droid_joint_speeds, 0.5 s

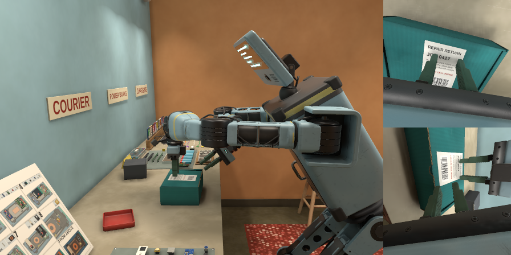R joints 119 25 -101 136 26 -94 9, 467 -35 119, 80 18 -57, 54 17 82, 21. L joints 123 3 -93 63 94 -88 60, 588 -11 96, 1 0 -100, 1 -100 0, 36. Torso joints 363. Base. Camera 366 1250 494, 11 -98 -16, -99 -11 -4

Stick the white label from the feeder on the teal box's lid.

[0.42, 0.74, 0.21, -0.31, 1.68, 0.66, -1.64, 0.57, -0.03, 0.04, -0.03, 0.13, -0.02, 0.05, 0.09, 0.67, 0.002, 0.000, 0.000, 0.000]
